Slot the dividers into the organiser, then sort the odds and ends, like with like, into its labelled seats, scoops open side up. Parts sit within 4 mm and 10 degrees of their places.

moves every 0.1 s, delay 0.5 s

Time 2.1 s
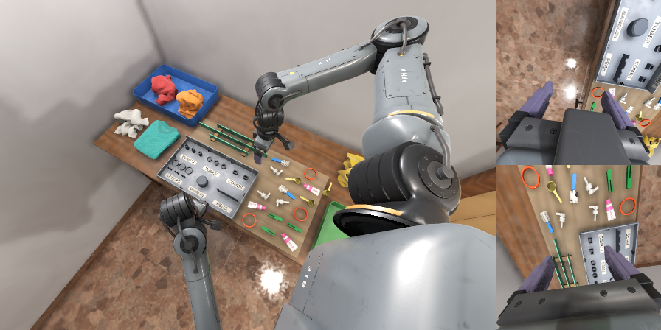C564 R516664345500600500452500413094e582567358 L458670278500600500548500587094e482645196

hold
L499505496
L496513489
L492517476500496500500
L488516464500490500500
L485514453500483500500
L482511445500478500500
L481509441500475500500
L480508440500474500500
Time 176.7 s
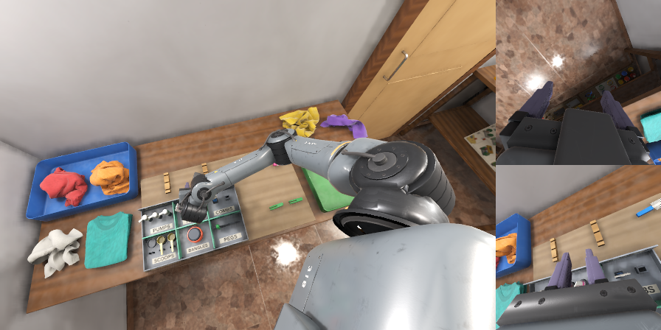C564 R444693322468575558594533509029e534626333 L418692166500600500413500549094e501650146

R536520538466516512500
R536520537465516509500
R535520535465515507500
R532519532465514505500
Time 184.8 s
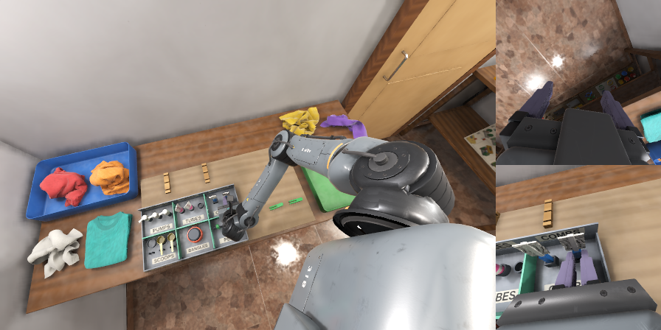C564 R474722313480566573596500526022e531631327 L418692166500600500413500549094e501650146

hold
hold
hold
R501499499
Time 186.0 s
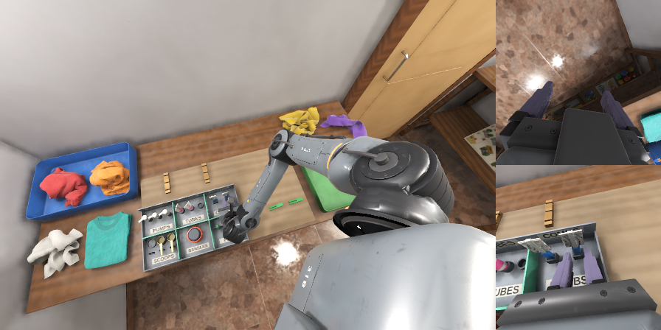C564 R476718308480566572596501526024e531629329 L418692166500600500413500549094e501650146

R540501535473518522500e579470520
R541501536473518520500e582464512
R539501539471518519500
R539501539470518517500
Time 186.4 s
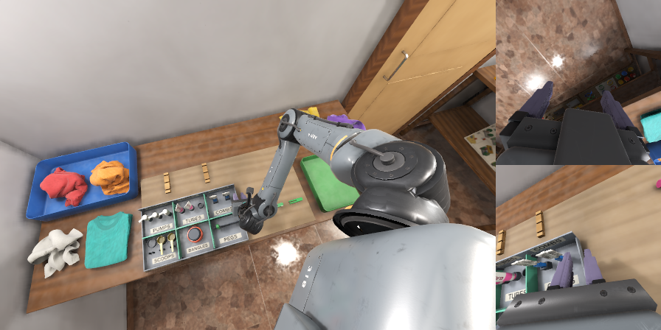C564 R492714317471574560595531509036e542612346 L418692166500600500413500549094e501650146

R541502537468519513500
R541502536467519511500
R539502535467520509500
R536503533467519507500
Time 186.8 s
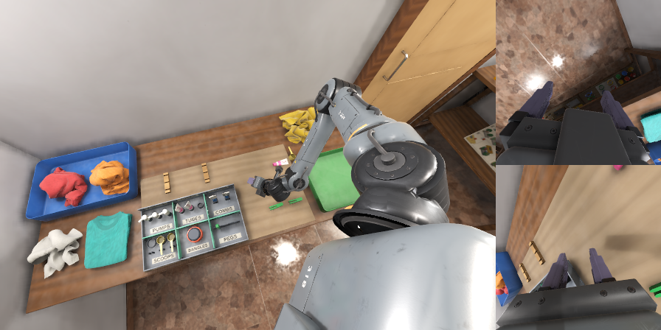C564 R510714333458583537576555466042e574597352 L418692166500600500413500549094e502650147

R530504528469517505500
R525505522472514502500
R515509513482509501500
R507513506492504500500
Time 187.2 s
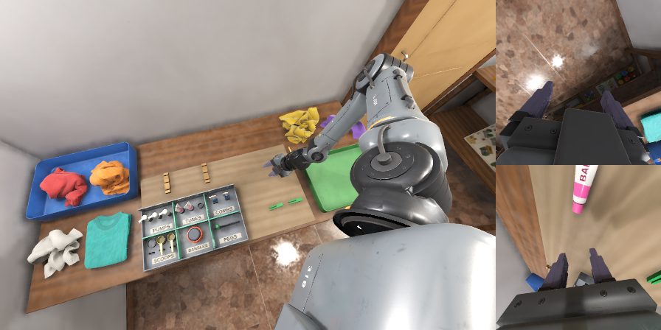C564 R528715350447584511549541423042e588584351 L418692166500600500413500549094e501650146

R502509501497502500500
hold
hold
hold
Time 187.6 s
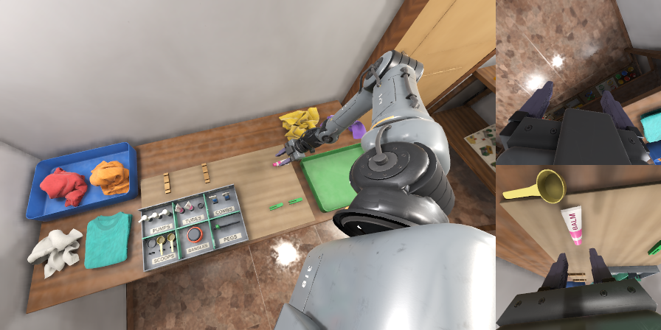C564 R541717361442581488526504403042e587587351 L418692166500600500413500549094e501650146

R501508499500497500500
R502514498500494500500
R501516498
R500516500e489517498
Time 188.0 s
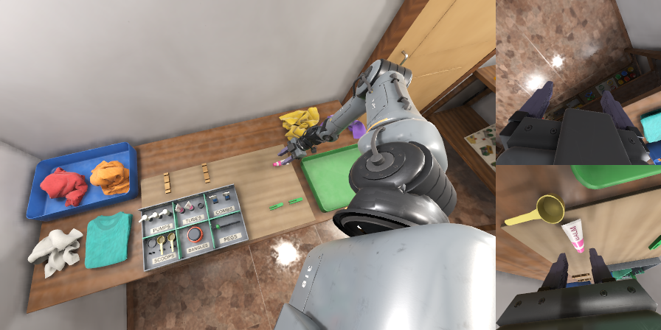C564 R542720362441580486523500403042e586589351 L418692166500600500413500549094e502650146

R500513500
R499508500
hold
hold
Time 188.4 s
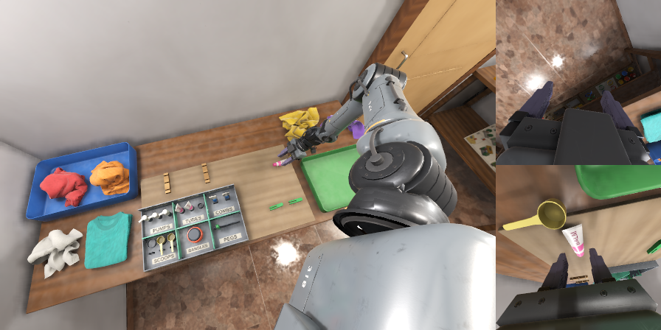C564 R542724361442580483528500404042e583595350 L418692166500600500413500549094e501650146

R500500501
R500500501500500500479
hold
hold
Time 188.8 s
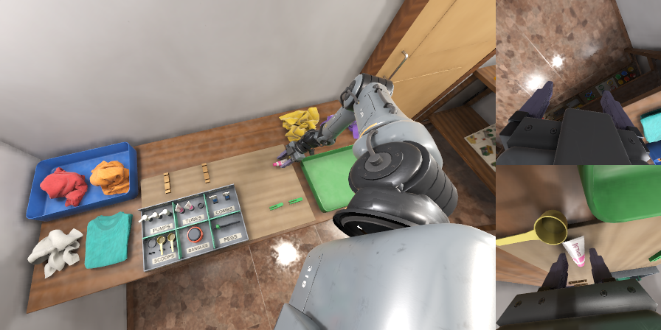C564 R542729361442580483528500404042e581599349 L418692166500600500413500549094e501650146

hold
hold
hold
hold
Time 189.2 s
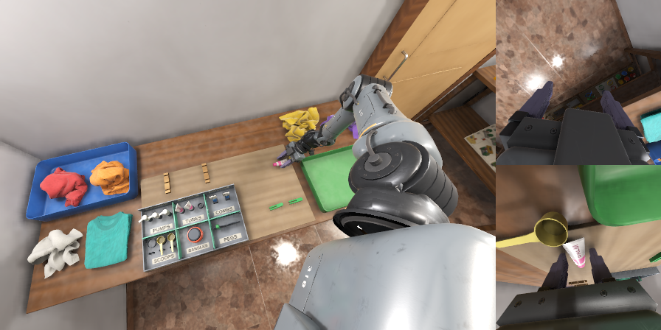C564 R542729362442580483528500404042e580599349 L418692166500600500413500549094e501650146

R500500500500500500495
hold
hold
hold
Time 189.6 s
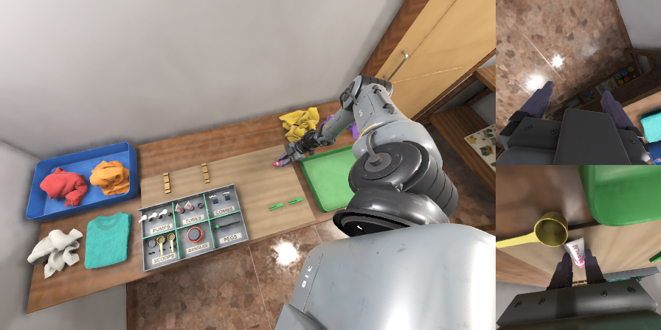C564 R542729362442580483528500404025e580599349 L418692166500600500413500549094e501650146

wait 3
R500489500500500500504
R500477500
R500465502
R499456500501499500500
R496448498505497501500
R491443495509495501500
R481446489516492501500
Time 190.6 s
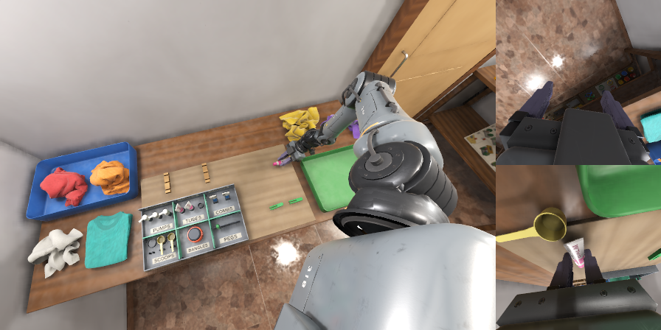C564 R542724362442580483528500404024e583594351 L418692166500600500413500549094e501650146

R469453483522489500500
R459464477525488499500
R453474474527487498500e504499497
R450483472527487496500
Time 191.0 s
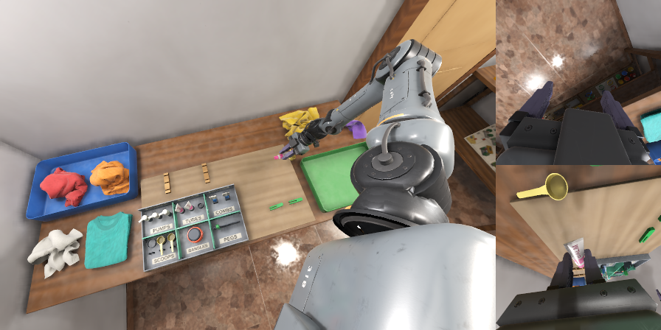C564 R540702361443581488532508405024e597572348 L418692166500600500413500549094e501650146

R449488471527487495500
R449491471527488493500
R449494471526488491500
R449497471526488490500
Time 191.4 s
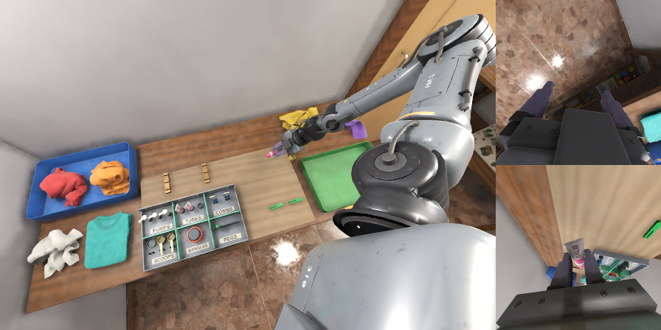C564 R524685352445583508548540422024e604564343 L418692166500600500413500549094e501651146

R449498472526489488500e432549514
R450500471525489486500
R449501471524489486500
R449503471524490485500
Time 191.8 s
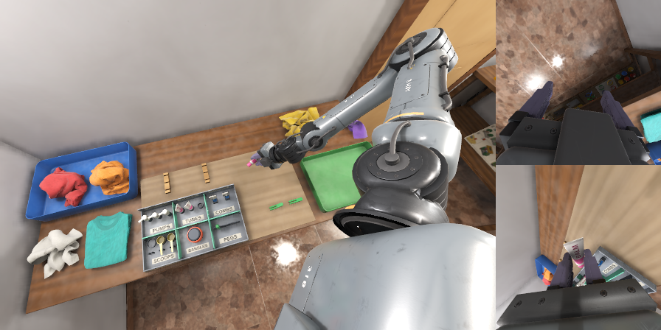C564 R501680339450581531567559454024e590577351 L418692166500600500413500549094e501650146

R450505470523491483500
R450508470522492482500
R451512470522492481500
R454519471520493481500
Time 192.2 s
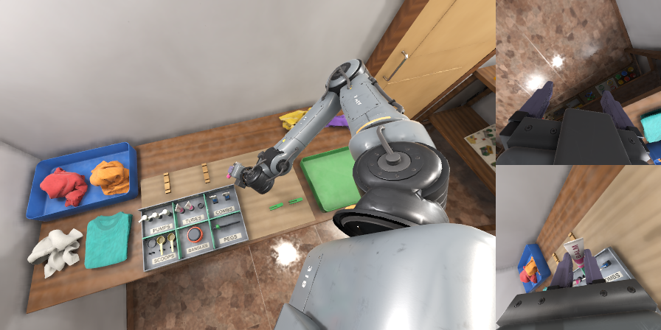C564 R478680326458574553583555490024e560600353 L418692166500600500413500549094e501650146

R459528474518494482500
R471540481513495486500
R482549489508497490500
R493548496
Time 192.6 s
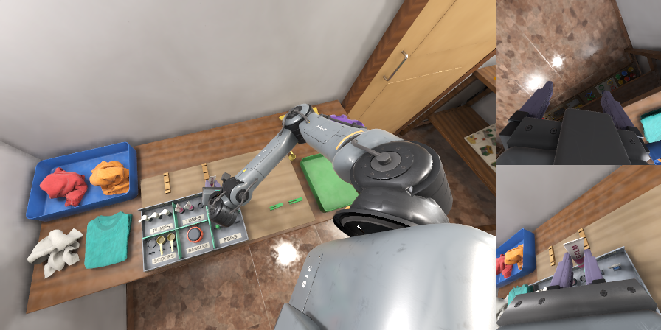C564 R456684314469563572595527517024e533623336 L418692166499600500413500549094e501650146

R499541499
R501531501
R500522500
R500511500
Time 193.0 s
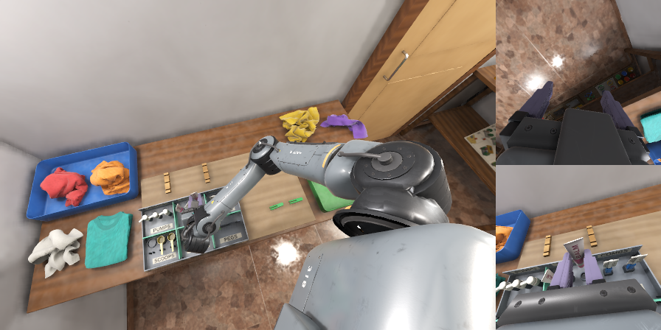C564 R442701305477552582597501526024e512630315 L418692166499600500413500549094e502650146

R501504500
hold
R500500500
hold
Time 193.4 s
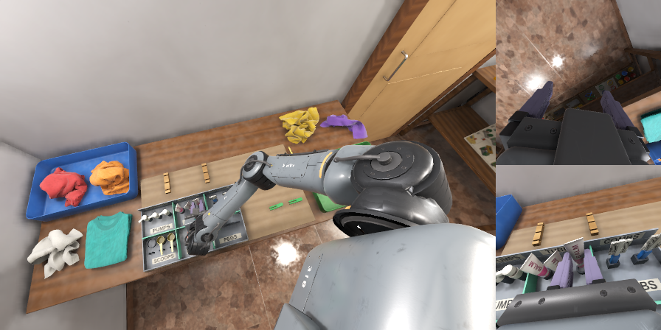C564 R442715305477552582596500526024e509632307 L418692166500600500413500549094e501650146

hold
R500501500499501501500
R500504500
R501506500
hold
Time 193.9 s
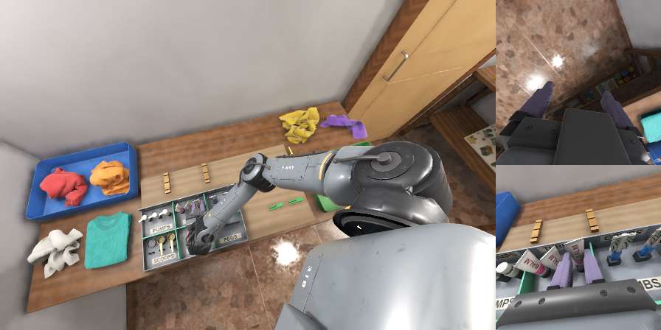C564 R442716305477553582596500526024e509633307 L418692166500600500413500549094e501650146

R500501499499500500500
hold
hold
R500505500
R500509500500500500510
